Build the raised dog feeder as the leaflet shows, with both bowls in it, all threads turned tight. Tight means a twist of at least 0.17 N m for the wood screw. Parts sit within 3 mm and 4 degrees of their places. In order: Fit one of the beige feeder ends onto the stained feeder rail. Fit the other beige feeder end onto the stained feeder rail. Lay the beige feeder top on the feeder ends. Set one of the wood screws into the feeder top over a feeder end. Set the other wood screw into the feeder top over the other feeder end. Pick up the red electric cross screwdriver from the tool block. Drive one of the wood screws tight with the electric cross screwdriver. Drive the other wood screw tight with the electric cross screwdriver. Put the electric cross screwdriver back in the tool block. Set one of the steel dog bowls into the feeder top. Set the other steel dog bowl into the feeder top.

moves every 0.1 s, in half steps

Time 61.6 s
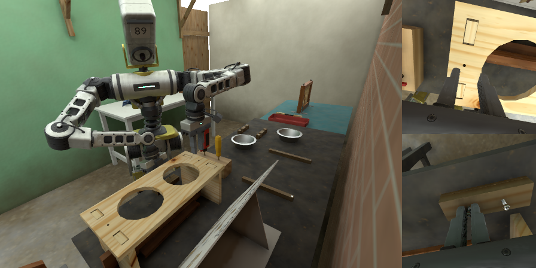C524 R450633417520597484561500579008e375562398 L493587407500600500436500423028e539526461

hold
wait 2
R500480500
R500458500
R497432494500502500500
R488414485500504500500
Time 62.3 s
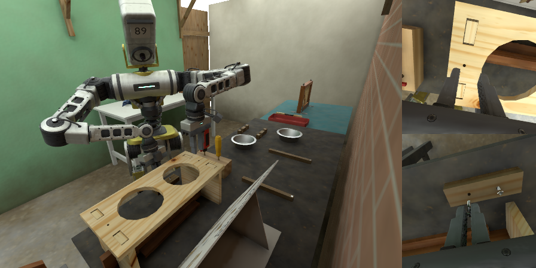C524 R450625417520597484562500579008e374558397 L493587407500600500436500423028e539526461

R476410465500508500500
R463420445500512500500
R458430429500514500500
R459434422500514500500
R463434420502514501500
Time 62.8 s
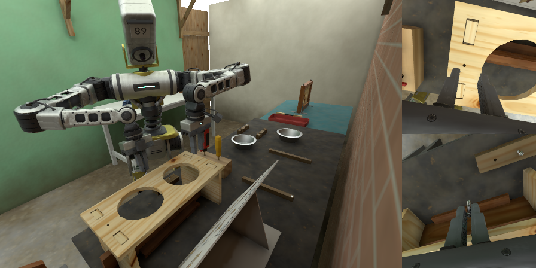C524 R441604402518597482570500572008e361544395 L493587407500600500436500423028e539526461

R466436419500516500500
R468440414499516502500
R473446409499516502500
R479458401500518500500
R484472397500520500500
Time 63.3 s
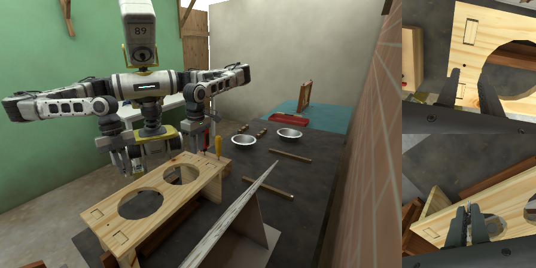C524 R433588375515597480581500559008e353537397 L493587407500600500436500423028e539526461

R491484392499520502500
R500490392497520501500
R507492391498518499500
R513494392498518499500
R520502397497518501500
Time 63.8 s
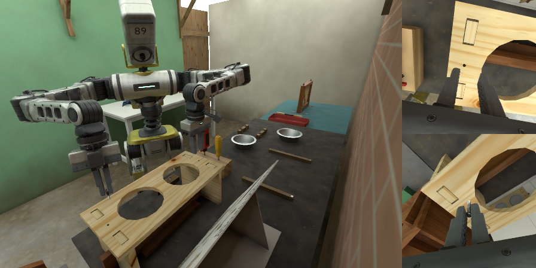C524 R433585349511597478589500546008e363536394 L493587407500600500436500423028e539526461

R523514408497516501500
R520528436497510501500
R512534464497506501500
R506524485
hold
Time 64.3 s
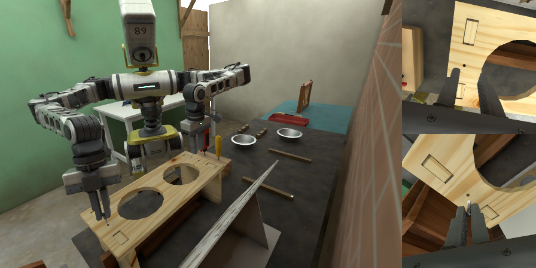C524 R437591334509597476593501537008e377538393 L493587407500600500436500423028e539526461

R502502501500500500500
hold
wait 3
R500506504
R499510506499500502500
R498512504
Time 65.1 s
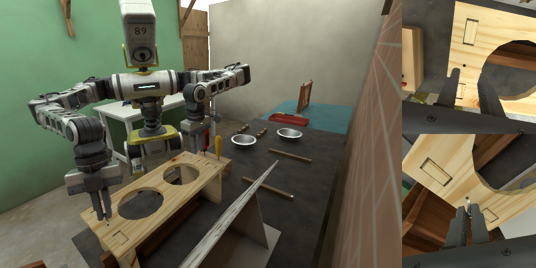C524 R437592335508597476593501537008e376539393 L493587407500600500436500423028e539526461

R497510501
R497512501
R500510500
R500506500
hold
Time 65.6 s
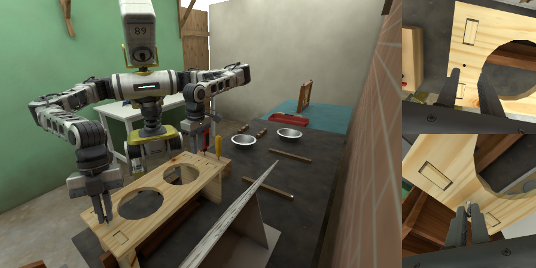C524 R437595335508597476593502537008e376540393 L493587407500600500436500423028e539526461

hold
R500510500
R500518500
R500516500
R500506500500500500514
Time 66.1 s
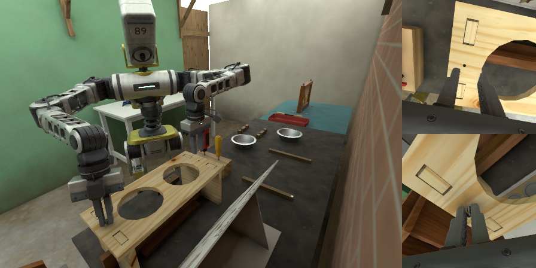C524 R437598335508597476593502537008e376541393 L493587407500600500436500423028e539526461

R500502500
hold
hold
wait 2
R501480503502502501500 L484504510
R498460508507508504506 L467506521
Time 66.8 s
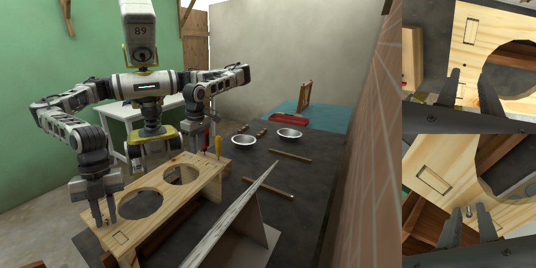C524 R437597336507597476593502537022e376540393 L492587407500600500436500423028e539526461

R488452528523522508500 L444510534500498500500e489492487
R473456547540536510515 L428512543
R459468557547544509500 L418514550500498500500
R450482562551546506512 L414518552
R444490563555546502500 L417530551500498500500
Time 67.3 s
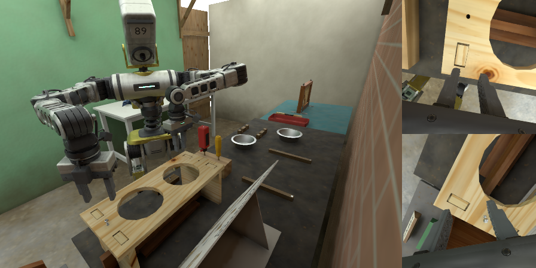C524 R431587346498600505599501511052e379536393 L475590417500600500437500422028e534525455

R449488564556546496512 L424546546
R461488561554548492500 L441570535
R478488559553548489507 L460588524
R509488557551546484500 L476596515499498502500
R538488553550546478500 L486592509
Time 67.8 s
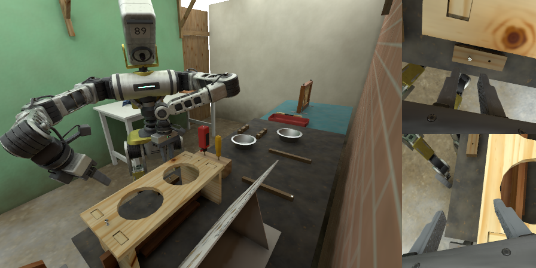C524 R422583363520582553593500464072e370542394 L458610427500600500438500422028e525536446

R570490548544544476500 L494572503
R589490537537540476500 L497550501e491524495
R581492526527528483500 L500526500
R560494515517518489500
R530498507
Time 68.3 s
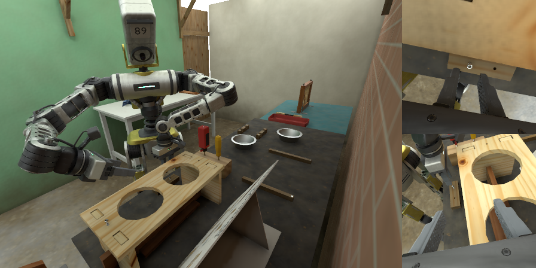C524 R440581372551558563578501437072e369551395 L458622428500600499438499421028e523542445

R510500503
hold
hold
L501520498
L502542496503500499500
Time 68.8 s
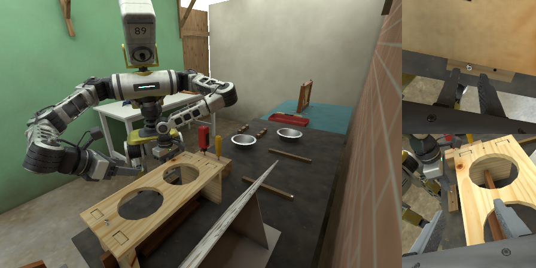C524 R442581373552557563577500436072e369551395 L458625428500600500438500421028e523543445

L501552498
L500548500
L500532500
L501514498
hold
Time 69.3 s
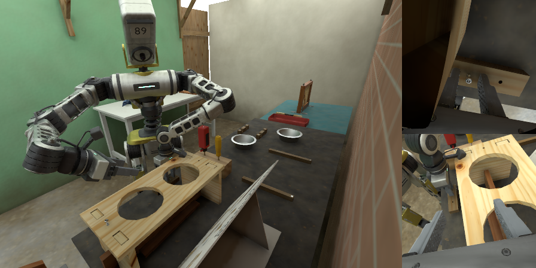C524 R442581373552557563577500436072e369551395 L458633427500600501438501421028e521549445

hold
L500500500500500500472
hold
hold
hold
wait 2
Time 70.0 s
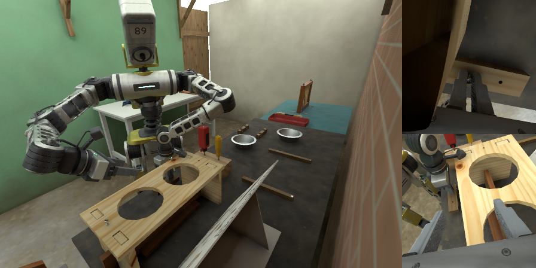C524 R442581373552557563577500436072e369551395 L458633427500600501438501422008e521549445

L499478502
L500454500
L500426500
L501404498
L506390497500498500500
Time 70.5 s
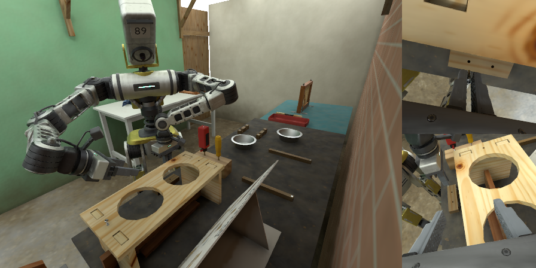C524 R442581373552557563577500436072e369551395 L458616427500600500438500421008e524541445

L514388494500494500500e519432515
L524392488500490500500e525432522
L537398481500484500500
L559416470503476499500
L577438461503470499500
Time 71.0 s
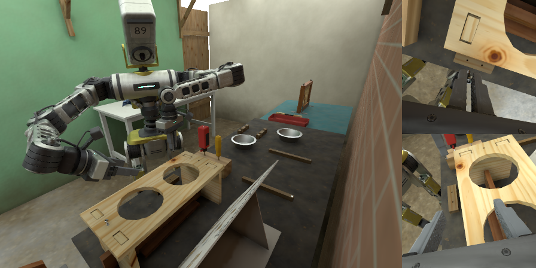C524 R441581373552557563577500436072e369551395 L469589422500600501451501413008e531525452

L589462454500464500500
L593480451500462500500
L592498453501462498500
L586510457501466498500
L561524469501476498500
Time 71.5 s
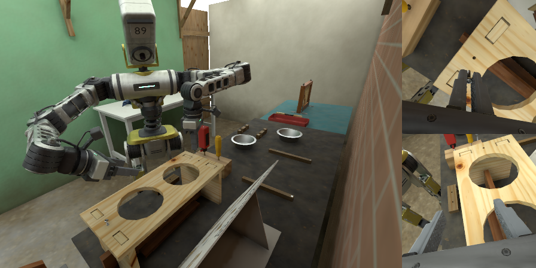C524 R442581373552557563577500436072e369551395 L492587410500600502481501402008e540525462

L534534482498486499500
L513526493498494499500
hold
L500500500
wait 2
L496504500
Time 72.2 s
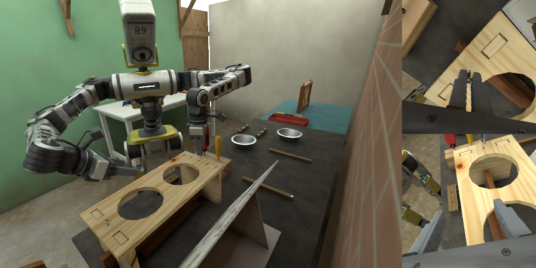C524 R442581373552557563577500436072e369551395 L495591409500600501485501401008e541527463

L491508500
L491512500
L493512501
L497512501
L500510500
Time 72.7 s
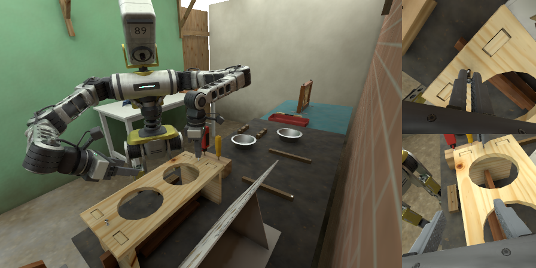C524 R442581373552557563577500436072e369551395 L493594409500600501485501401008e540528462

L500506500
L500502500
hold
hold
L500508500
L500516500
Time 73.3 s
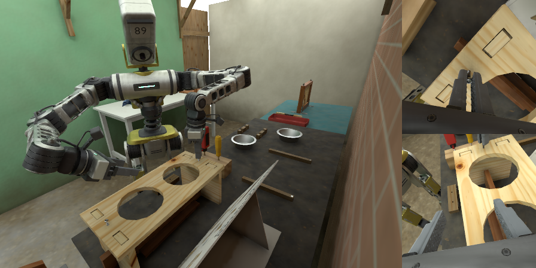C524 R442581373552557563577500436072e369551395 L493595409500600501485501401008e540529462

L500516500e497502496
L500508500500500500514e500498500
L500502500e498494499
Le500500500
hold
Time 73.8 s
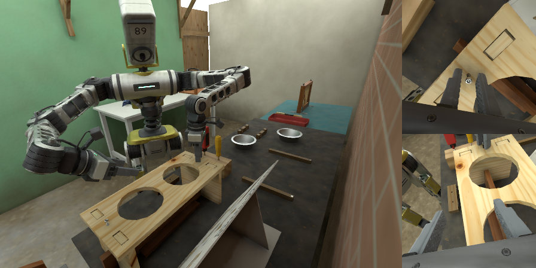C524 R442581373552557563577500436072e369551395 L493597409500600501485501401022e540529462

hold
hold
hold
R510502516 L504482502
R523506534 L511464508500500500504
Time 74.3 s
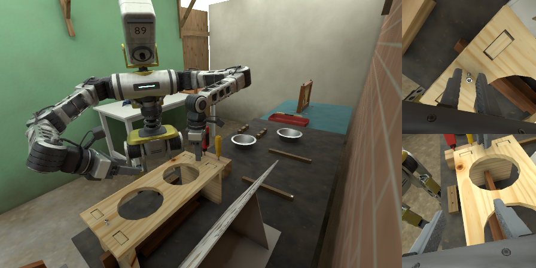C524 R443581375552558563577500436072e369552395 L494595409500600501485501401022e540529462

R536508557501500498500 L534452522
R545512573 L558454537500500500513
R553512584 L576464549
R557512590500498500500e495514504 L586476556500500500513
R557514590 L589482558
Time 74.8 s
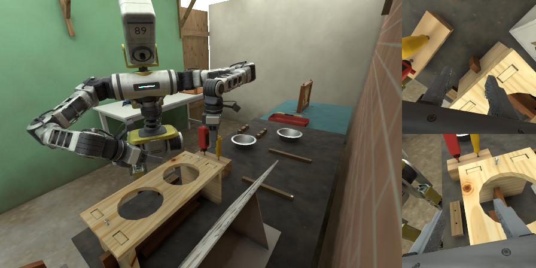C524 R456585396552557564578500437072e365557397 L511586421500600500485500401051e549526479

R558514589 L588482557501500498512e528502589
R558514589 L588482557e523504591
R557512590 L589484558500500500509e515506589
R557514590500498500500 L590484556
R557514590 L589482555
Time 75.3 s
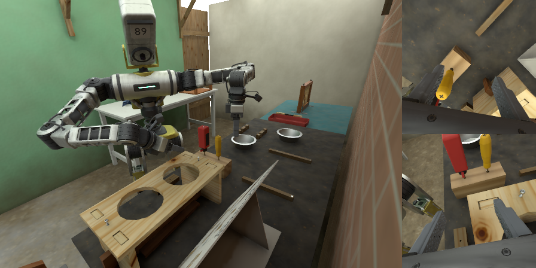C524 R471588420551557564578500438072e371561398 L535581436500600500485500401072e555528503

R556512588 L587482554
R556514588501500498500 L580484553
R554516587 L562488541
R551516580 L542492527
R540514562 L523496512
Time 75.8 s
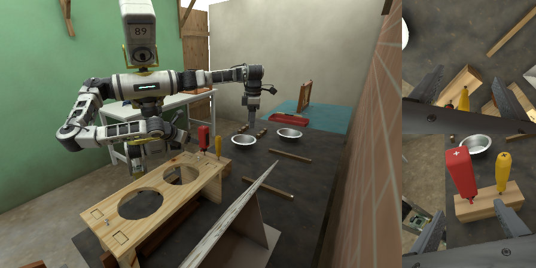C524 R485592443551557565579500438072e384565400 L552577447500600500485500401072e554532518

R527512543500498500500
R511508522
hold
R501500498
hold
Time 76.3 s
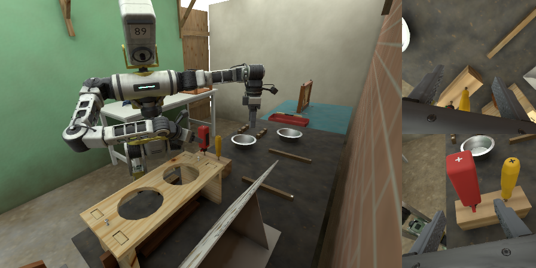C524 R488594447551557565579500439072e389566401 L552577447500600500485500401072e554532519

R502502501
R511512513
R524524528500498500500
R539540547499496502500
R546548558497496501500
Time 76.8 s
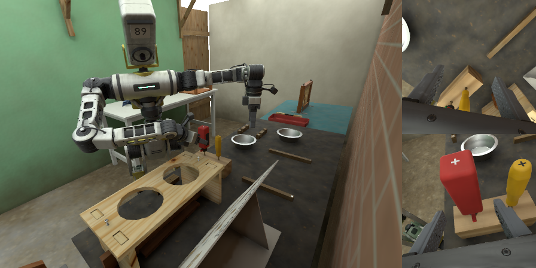C524 R494600455549557566580500440072e395569403 L552577447500600501485501401072e554532518

R541544551498498499500
R530532538
R516518522
R507508508
hold
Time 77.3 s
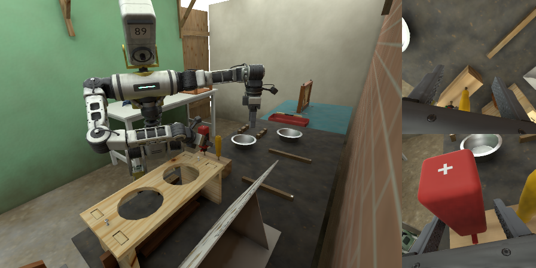C524 R500606462549557566581499441072e403572408 L552577447500600500485500401072e554532518

hold
R500500500500500500460
R500500500500500500460
R500500500500500500460
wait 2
R500500500500500500460
R500500500500500500490
R500500500500500500490
R500500500500500500490
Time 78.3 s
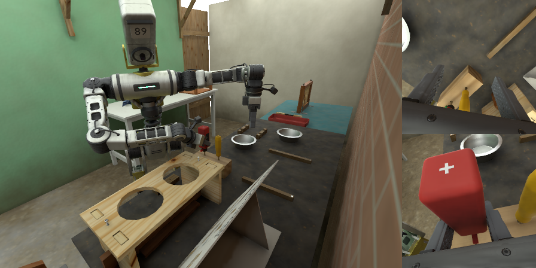C524 R500606462549557566581500441042e403572408 L552577447500600500485500401072e554532518

hold
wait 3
R500482500
R500458500e505470487
R500426500
R498406499
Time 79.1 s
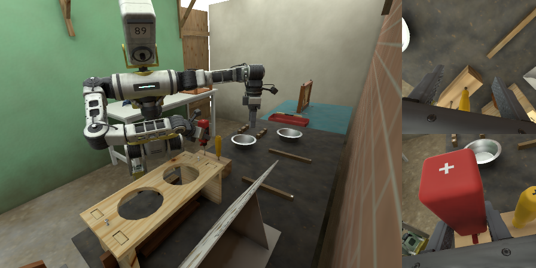C524 R500595462549557566581500441042e403567406 L552577447500600500485500401072e554532518

R498394499
R497392494
R489400474500506500500
R477414450500514500500
R464436427501518498500
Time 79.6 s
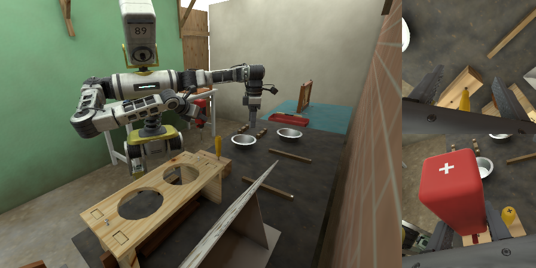C524 R496570454553557562576499435042e401553399 L552578447500600500485500401072e554532519

R458454413503522499500
R455464404502524501500
R455466404500524500500
R455472404500524500500
R453476403500524500500
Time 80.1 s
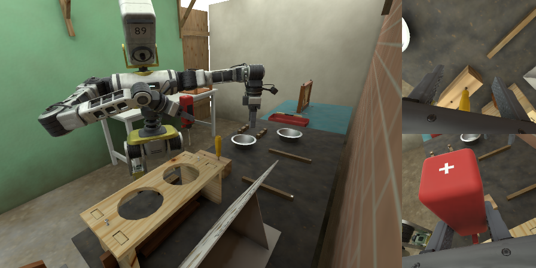C524 R484561429565557549560500420042e380548394 L552577447500600500485500401072e554532519

R452484403500524500500
R452488401500524500500
R452492401500524500500
R451492400500526500500
R451490400500526500500
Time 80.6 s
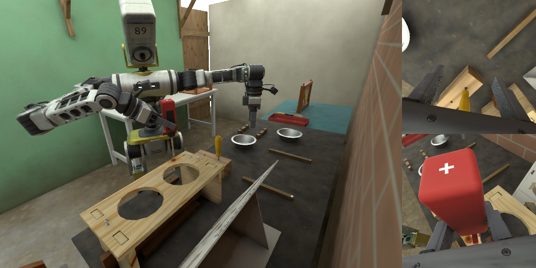C524 R471558402575557533540500408042e363547395 L552577447500600500485500401072e554532519

R451490400500524500500
R451490400500524500500
R451492400500526500500
R451490400498526499500
R451490400498526499500
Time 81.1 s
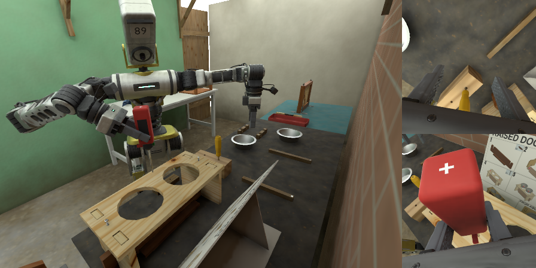C524 R458556375581557515518500402042e352546398 L552577447500600500485500401072e554532519

R451490400500524500500
R448490401500524500500e487486502
R448488401500526500500e490484502
R448490401500526500500e496484500
R452500405500524500500
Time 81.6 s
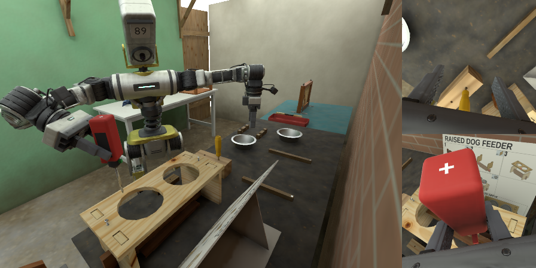C524 R446554350582557498497500400042e349542399 L552577447500600500485500401072e554532519

R457512414500522500500
R470526441500516500500
R483532468498508499500
R495522488
R499506497
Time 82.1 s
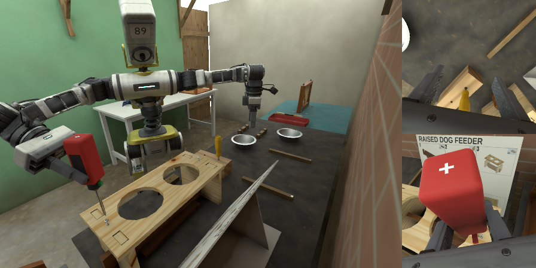C524 R439560336582557488486500401042e350544399 L552577447500600501485500401072e554532519

hold
hold
hold
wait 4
R502502496499502502500
R505506494500502504500
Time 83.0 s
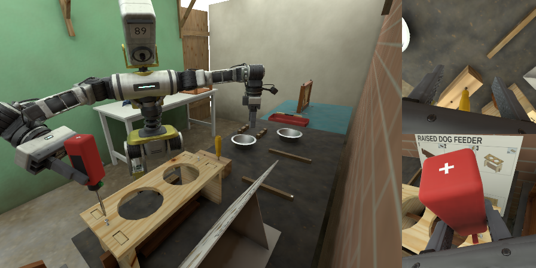C524 R439561336581558488485500401042e350544398 L552577447500600501485500401072e554532518

R505508494
R502508496
R500510500
R500510500
R502512501
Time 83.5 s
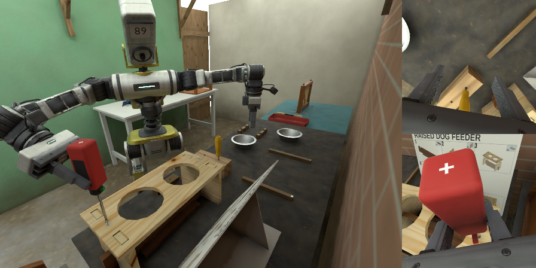C524 R440563335580558487485499401042e352545398 L552577447500600500485500401072e554532518

R502514501
R503516499
R503516499
hold
hold
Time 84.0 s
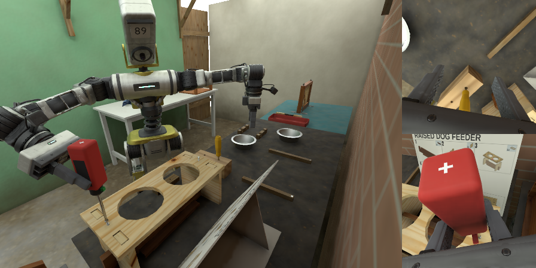C524 R440563336581558487485499401042e352545398 L552577447500600500485500401072e554532519

R503516499
hold
hold
hold
hold
R501518498
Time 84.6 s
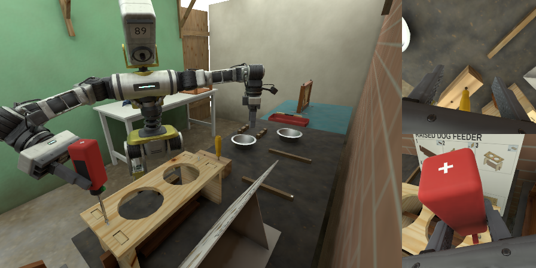C524 R440563336581558488486499401042e352545398 L552577447500600500485500401072e554532519

hold
hold
hold
R501518498
hold
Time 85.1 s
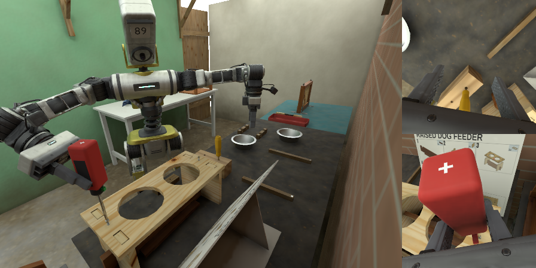C524 R440563336581558489487499401042e352545398 L552577447500600500485500401072e554532519

R501520498
hold
hold
hold
R502520496
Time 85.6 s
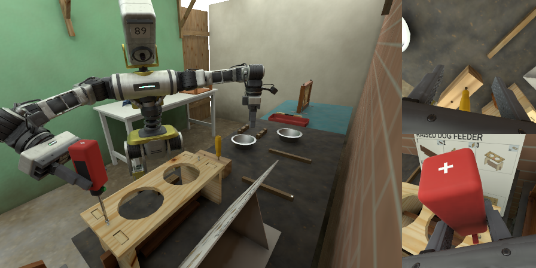C524 R440564336581558488487499401042e352545398 L552577447500600500485500401072e554532519

hold
hold
hold
R501520498
hold
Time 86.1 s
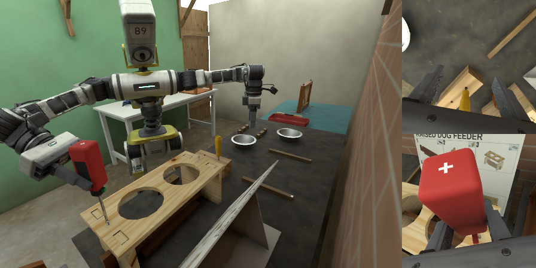C524 R440564336581558489487499401042e352546398 L552577447500600500485500401072e554532518

hold
R500520496
hold
R501520498
R501520498
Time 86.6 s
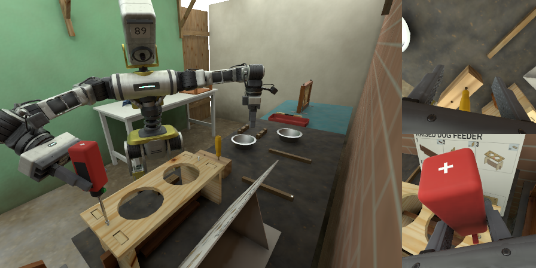C524 R440564336581558489487499401042e352546398 L552577447500600500485500401072e554532519

hold
hold
R501520498
R501520498
hold
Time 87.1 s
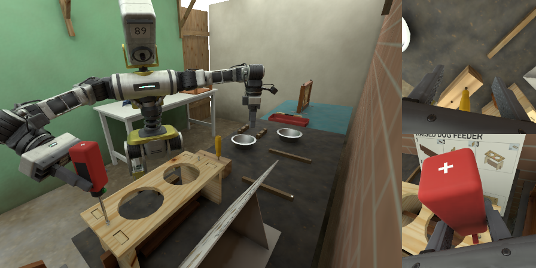C524 R440564336581558488487499401042e352546398 L552577447500600500485500401072e554532518

R500520496
hold
R501520498
R501520498
hold
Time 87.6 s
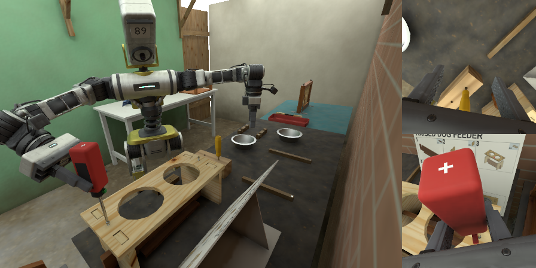C524 R440565336581558489487499401042e352546398 L552577447500600500485500401072e554532518

R499520497
hold
R499522497
hold
hold
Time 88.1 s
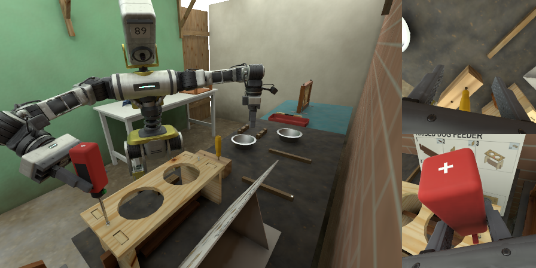C524 R440565336581557488487499401042e352546398 L552577447500600500485500401072e554532519

hold
hold
R501522498
hold
hold
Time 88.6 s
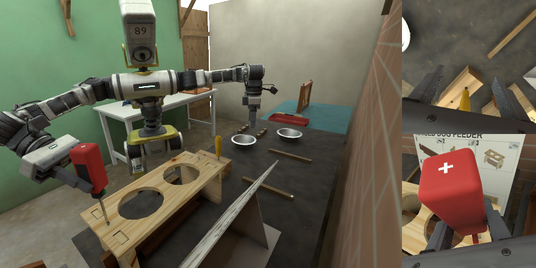C524 R440566336581557488487499401042e352546398 L552577447500600500485500401072e554532518

hold
hold
hold
hold
R501518498
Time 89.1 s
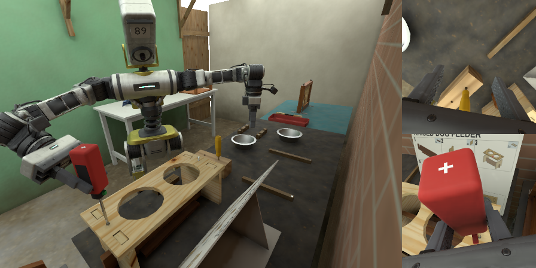C524 R440566336581558487485499401042e352547398 L552577447500600500485500401072e554532518

hold
hold
hold
hold
hold
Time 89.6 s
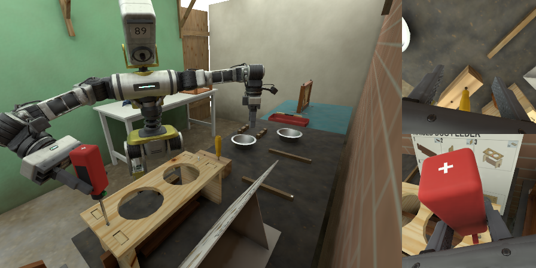C524 R440566335581558487485499401042e352547398 L552577447500600500485500401072e554532518

hold
hold
hold
hold
hold
